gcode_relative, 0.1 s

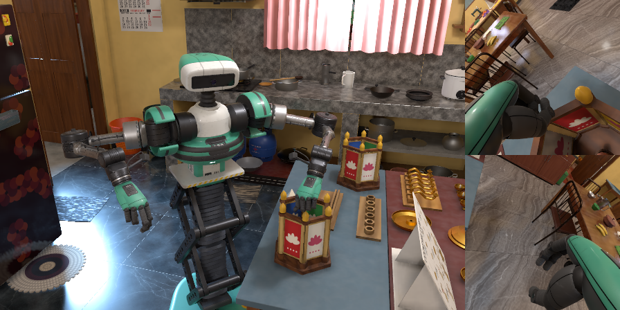R 397 -401 331, 0 0 -100, 96 26 0, 34, tips 15 22 124, 24 71 125, 6 71 125, -10 40 66, -21 39 60. L 462 162 243, -1 0 -100, -51 86 0, 0, tips 35 -65 102, 21 -42 64, 6 -40 64, -10 -38 59, -22 -37 55. Base. Camera 1491 -624 1031, -82 41 -40, 45 89 -2

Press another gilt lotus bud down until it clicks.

T1 G91 G1 X0.0 Y0.0 Z0.0 A0.0 B0.0 C0.0 S34.7
T2 G91 G1 X0.2 Y0.0 Z-4.5
